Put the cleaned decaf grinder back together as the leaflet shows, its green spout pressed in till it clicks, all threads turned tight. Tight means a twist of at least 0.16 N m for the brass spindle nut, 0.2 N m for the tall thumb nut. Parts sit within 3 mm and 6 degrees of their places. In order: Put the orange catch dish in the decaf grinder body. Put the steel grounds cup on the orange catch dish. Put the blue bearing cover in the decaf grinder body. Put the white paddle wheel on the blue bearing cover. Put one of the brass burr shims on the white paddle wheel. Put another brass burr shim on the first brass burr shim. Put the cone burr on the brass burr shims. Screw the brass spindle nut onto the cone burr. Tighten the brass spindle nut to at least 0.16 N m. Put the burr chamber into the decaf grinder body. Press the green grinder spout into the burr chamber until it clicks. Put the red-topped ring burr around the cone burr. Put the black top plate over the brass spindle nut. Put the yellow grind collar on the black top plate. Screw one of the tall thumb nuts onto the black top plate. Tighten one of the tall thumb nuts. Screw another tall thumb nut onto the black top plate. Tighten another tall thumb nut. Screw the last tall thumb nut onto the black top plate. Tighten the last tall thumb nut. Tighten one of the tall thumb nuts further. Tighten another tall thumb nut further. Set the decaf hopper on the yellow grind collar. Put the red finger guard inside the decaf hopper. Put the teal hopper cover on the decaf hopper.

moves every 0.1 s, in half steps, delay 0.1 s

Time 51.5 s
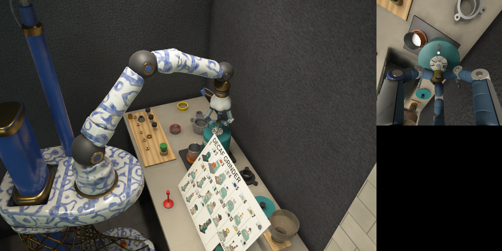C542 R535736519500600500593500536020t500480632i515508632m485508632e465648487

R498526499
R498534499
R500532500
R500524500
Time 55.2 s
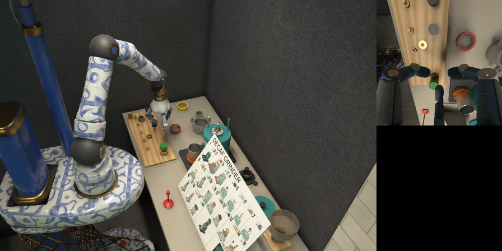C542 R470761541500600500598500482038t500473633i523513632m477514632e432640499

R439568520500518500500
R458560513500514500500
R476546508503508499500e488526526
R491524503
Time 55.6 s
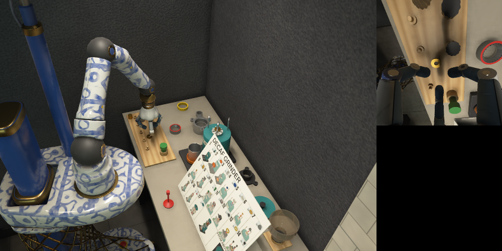C542 R458773545500600499595500470038t500473633i523513632m477514632e427648507

hold
R500500500500500500500
hold
hold
R498510499
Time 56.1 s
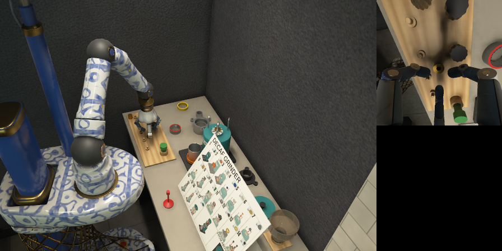C542 R456778546500600500595500468038t500473633i523513632m477514632e426650509

R497522498
R498528499
R500530500
R500528500
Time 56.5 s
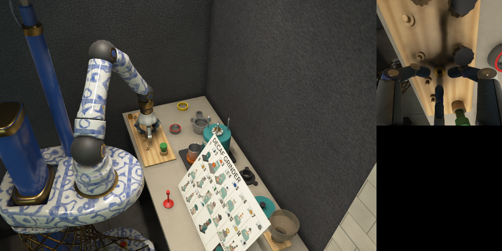C542 R455783545500600500595500468038t500473633i523513632m477514632e427652511

R499524497
R501512498
hold
hold
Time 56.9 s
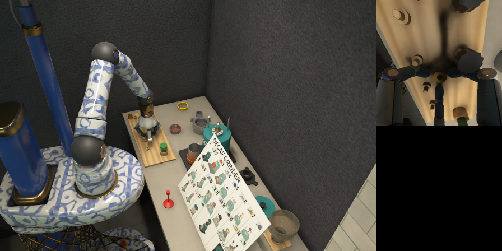C542 R455786545500600500595500468038t500473632i523513632m477514632e429655513

R500502500t500504500i498499500m502499500
Rt500506500i496498500m504498500
hold
Ri496498500m504498500
Rt500503500i496498500m504498500
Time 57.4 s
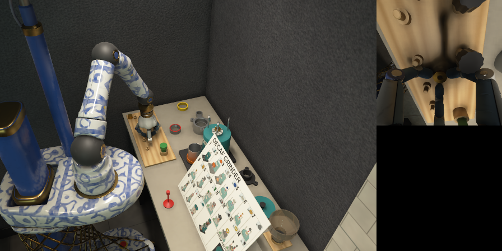C542 R455786545500600500595500468031t500477632i520512632m479512632e429655513

Ri496498500m504498500
Rt500503500i496498500m504498500
Rt500503500i496498500m504498500
Rt500503500i500500501m504497500
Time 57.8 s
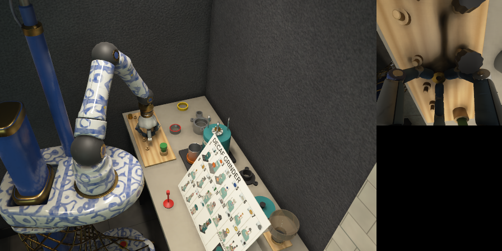C542 R455786545500600500595500468023t500480632i516510632m484510632e429655513

Rt500500499i498499499m502499499
Rt500501498i496497497m504498497
hold
R500498500t500502499i496498498m503498498
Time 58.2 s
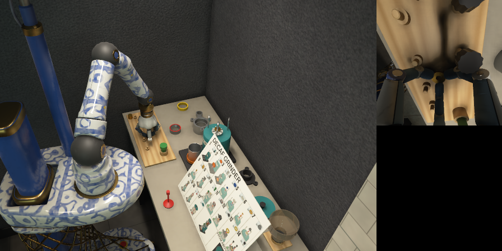C542 R456787545500600500595500468021t500480632i516509632m485509632e429655513

R503478499
R509454497500498500500
R525430490500496500500
R542414484499494502500
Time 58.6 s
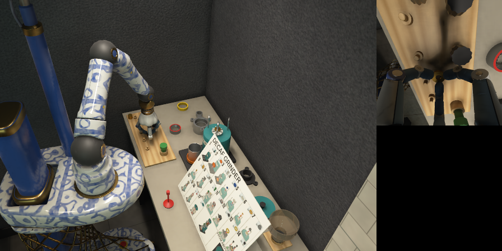C542 R456782545500600500595500468020t500480632i515508632m485509632e428652511

R558408481499492502500
R566412479500490500500
R573418476498490499500
R577424474498490499500
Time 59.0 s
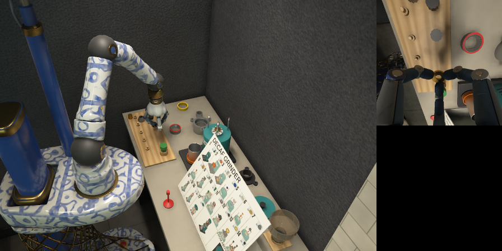C542 R469762541500600501597501475020t500480632i515509632m485509632e431642500

R581428472498490499500
R582430470499490502500
R584434471499488502500
R586436471498488499500
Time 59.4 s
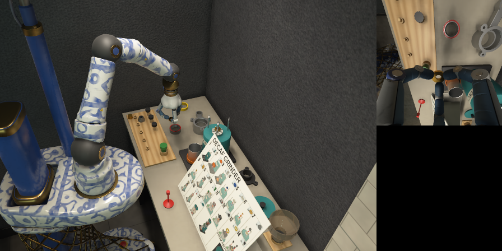C542 R486746535499600501598501482020t500480632i515509632m485509632e436637492

R589440470498490499500
R590444468500490500500
R593448468500490500500
R596452467498490499500e542516501
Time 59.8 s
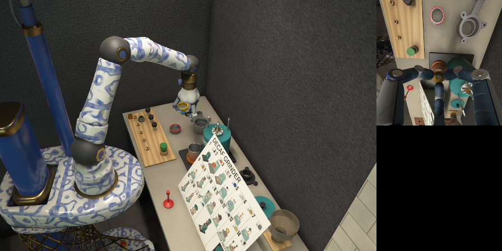C542 R505734529499600501600501490020t500480632i515509632m485509632e444636488

R596460467498488499500
R599472467498488499500
R590494468500492500500
R578516472500494500500
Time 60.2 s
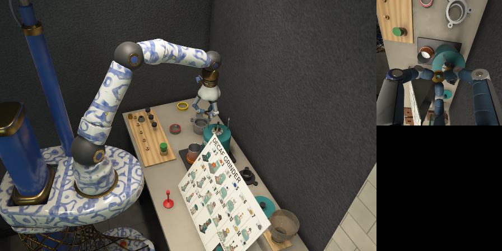C542 R526726522500600500600500499020t500480632i515509632m485509632e454641488

R550534483i498498499m502497499
R522540493501496498500
R506528499501498498500
R500510500
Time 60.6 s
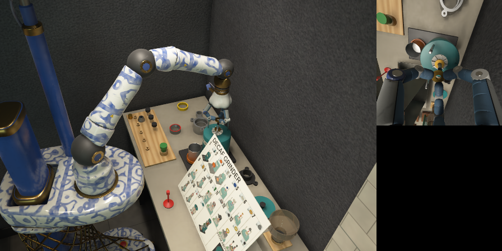C542 R535733519499600500600501502020t500480632i515508632m485508632e464647489

hold
hold
R502502501
R503508502
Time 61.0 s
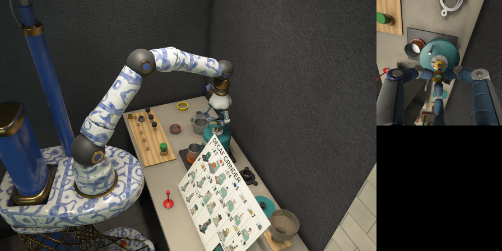C542 R535734519500600500600500502020t500480632i515508632m484508632e464647489

R502512501
R500512500
R498512499
R500516500
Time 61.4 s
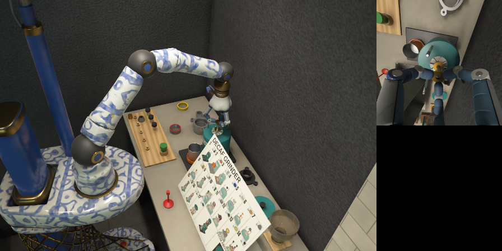C542 R535736519500600500600500501020t500480632i515508632m484508632e464648489

R500524500
R500530500i498498498m503499498
R498526499
R500520500
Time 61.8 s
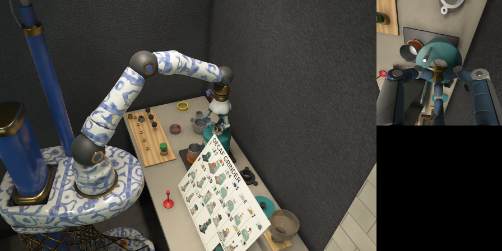C542 R535741519499600500600501501020t500480632i515508632m484508632e465650490

R500512500
R500508500
R498506499
R498506499
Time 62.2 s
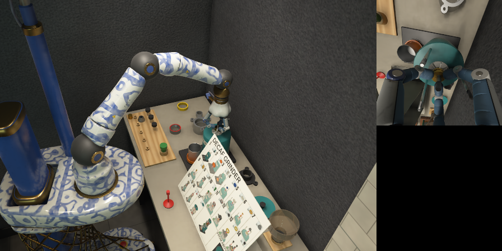C542 R535744519500600500600500501020t500480632i516508632m485508632e466651491

hold
R500500500m502499498
hold
hold
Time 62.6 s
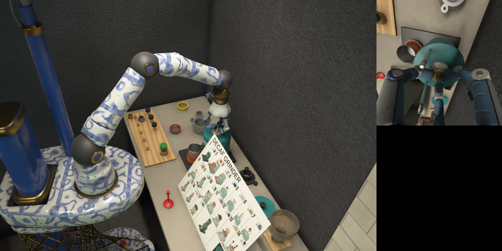C542 R535745519500600500600500501020t500480632i516508632m485508632e466651491

R500498500t500501499i499499499m501500499
R500496500t500500501i500500501m500500501
Rt500499500i501501500m499500500
R500496500t500498500i502501500m498501500
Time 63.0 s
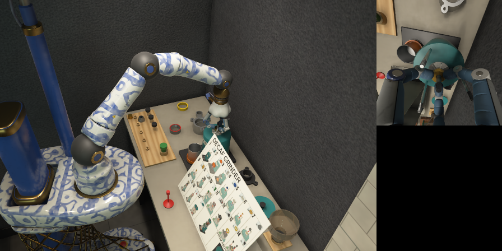C542 R535744519500600500600500501021t500480632i516508632m485508632e466651491

R500494500t500495500i505503500m495503500
R500488500t500490501i509506500m490506501
R500472500t500491501i509506501m490506501
R498454499m493505501
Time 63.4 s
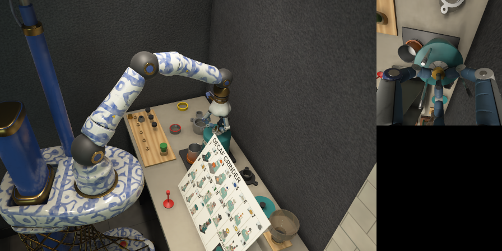C542 R535742519500600500600500501035t500473633i522512632m478511632e466651490

R493438503
R485430509
R459446526500498500500i501501500
R431470543500494500500e448472509
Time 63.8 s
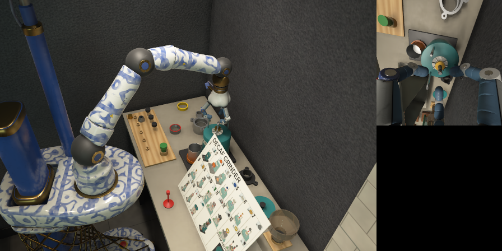C542 R533729521500600500600500502045t500469633i526515633m474515633e463646488

R413494555500492500500
R408512559499492502500
R409524558499490502500
R410530556500490500500
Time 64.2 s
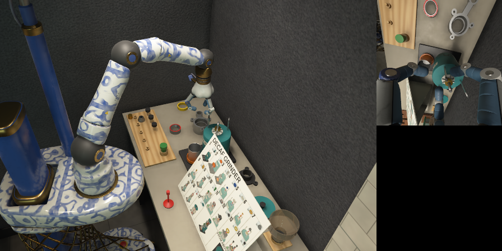C542 R517729530500600500600500506046t500469633i527515633m473515633e452641490

R409534555500490500500
R412536554500490500500
R412542554502490501500
R413544553502490501500
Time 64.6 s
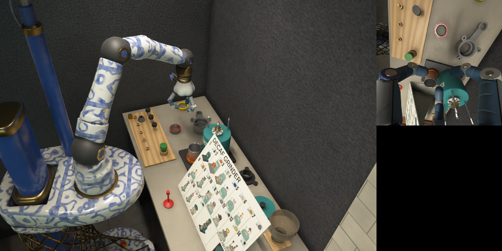C542 R496737544500600500599500515046t500469633i527516633m473515633e443639493

R414544554500490500500
R414546554500490500500
R414548554502490501500
R415550552502490501500
